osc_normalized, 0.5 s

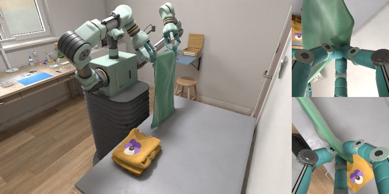R 353 -48 1215, 44 32 -84, 51 -86 -6, 0, tips 0 -5 147, 10 7 146, -4 4 148. L 352 181 1216, 44 -35 -83, 52 85 -9, 1, tips 0 9 144, 5 0 141, -10 -4 143. Base. Camera 819 -759 1483, -51 70 -50, 82 58 -2

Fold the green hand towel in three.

[-0.142, -0.001, 0.002, 0.014, 0.037, 0.010, 0.49, 0.000, 0.000, 0.000, 0.000, 0.000, 0.000, 0.000, 0.000, 0.000, -0.138, -0.005, -0.004, -0.006, 0.042, -0.009, 0.82, 0.000, 0.000, 0.000, 0.000, 0.000, 0.000, 0.000, 0.000, 0.000, 0.000, 0.000, 0.000]
